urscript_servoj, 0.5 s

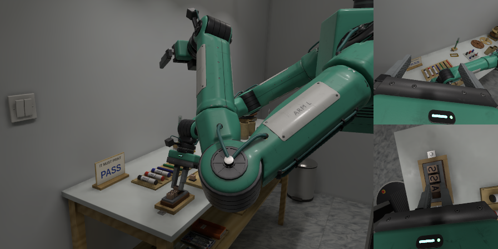R joints 55 20 -81 85 -117 60 -12, 582 38 911, 10 39 -91, 97 -26 -1, 20. L joints 49 37 -32 131 -124 69 16, 555 81 1336, 62 -68 -39, -76 -65 -6, 110. Torso joints 816. Camera 263 947 1377, 29 -93 -24, -95 -30 1
servoj([0.9580, 0.3492, -1.4194, 1.4853, -2.0429, 1.0442, -0.2110]) # right
rq_move(208) # right
servoj([0.8536, 0.6512, -0.5584, 2.2905, -2.1676, 1.2068, 0.2879]) # left
rq_move(0) # left
set_torso([0.816])

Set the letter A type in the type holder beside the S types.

servoj([0.9509, 0.3433, -1.4231, 1.4728, -2.0474, 1.0343, -0.2163]) # right
rq_move(219) # right
